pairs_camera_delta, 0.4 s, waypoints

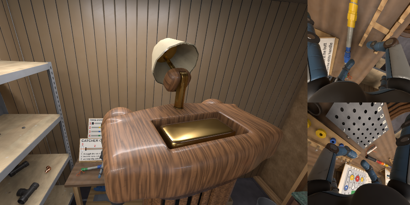R 308 428 1417, -36 88 32, -92 -28 -28, 24, tips 0 -22 163, 144 0 159, 0 22 163, -146 0 158. L -398 549 1300, -6 86 51, 95 21 -23, 59, tips 0 46 177, 146 0 158, 0 -33 165, -146 0 158. Base. Camera 1127, 5 -92 -39

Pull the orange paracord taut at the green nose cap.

R: position x=+0 y=+0 z=+1 grip=-1 thumb thumb_x=+0 thumb_y=+0 thumb_z=+0 index index_x=+2 index_y=+0 index_z=-2 middle middle_x=+0 middle_y=+0 middle_z=+0 ring ring_x=+0 ring_y=+0 ring_z=+0 | L: position x=-100 y=+7 z=-30 rotation rx=-1.7 ry=+4.5 rz=+4.5 grip=-30 thumb thumb_x=+0 thumb_y=-18 thumb_z=-14 index index_x=-1 index_y=+0 index_z=+1 middle middle_x=+0 middle_y=+11 middle_z=-1 ring ring_x=+0 ring_y=+0 ring_z=+0 | base forward=+0 left=+1 turn_left=+0.0
